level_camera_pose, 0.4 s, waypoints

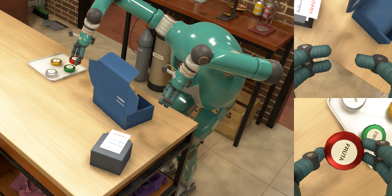R -224 808 1513, -31 95 -9, -28 0 96, 51, tips 0 -33 145, 12 34 147, -12 34 146. L 166 699 1084, -40 91 11, 15 -5 99, 31, tips 0 25 130, 12 -23 131, -12 -23 131. Base. Camera 1716, 8 54 84, 99 -15 0
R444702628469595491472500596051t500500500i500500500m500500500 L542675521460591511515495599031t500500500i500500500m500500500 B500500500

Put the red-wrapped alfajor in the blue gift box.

R478701613471594480443499582036t500511498i500489498m500494499 L542675521460591510515495599031
